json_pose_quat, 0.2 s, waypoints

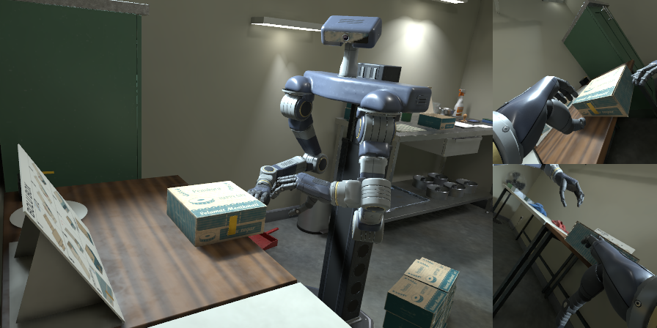R 350 15 795, 44 51 -74, 49 56 67, 96, tips 15 -36 106, 22 130 106, 4 130 108, -13 131 105, -31 125 83. L 441 273 968, 40 -53 -75, -45 60 -67, 48, tips 15 -15 124, 21 -79 125, 4 -79 125, -13 -79 122, -27 -81 109. Base. Camera 1017 1045 1358, -48 -83 -29, -87 48 8
{"right": {"position": [0.350, 0.015, 0.795], "rotation": [0.126, 0.328, 0.873, 0.338], "gripper": 0.096, "thumb": [0.015, -0.036, 0.106], "index": [0.022, 0.130, 0.106], "middle": [0.004, 0.130, 0.108], "ring": [-0.013, 0.131, 0.105], "little": [-0.031, 0.125, 0.083]}, "left": {"position": [0.441, 0.273, 0.968], "rotation": [0.111, -0.296, 0.887, -0.338], "gripper": 0.048, "thumb": [0.015, -0.015, 0.124], "index": [0.021, -0.079, 0.125], "middle": [0.004, -0.079, 0.125], "ring": [-0.013, -0.079, 0.122], "little": [-0.027, -0.081, 0.109]}, "base": [0.000, 0.000, 0.000]}

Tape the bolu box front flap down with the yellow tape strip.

{"right": {"position": [0.376, 0.022, 0.767], "rotation": [0.148, 0.384, 0.850, 0.328], "thumb": [0.015, -0.037, 0.106], "index": [0.021, 0.129, 0.106], "middle": [0.004, 0.130, 0.109], "ring": [-0.013, 0.130, 0.105]}, "left": {"position": [0.426, 0.276, 0.985], "rotation": [0.129, -0.350, 0.868, -0.328], "gripper": 0.061, "thumb": [0.015, -0.009, 0.124], "index": [0.021, -0.085, 0.125], "middle": [0.004, -0.085, 0.125], "ring": [-0.013, -0.085, 0.122], "little": [-0.028, -0.086, 0.109]}}
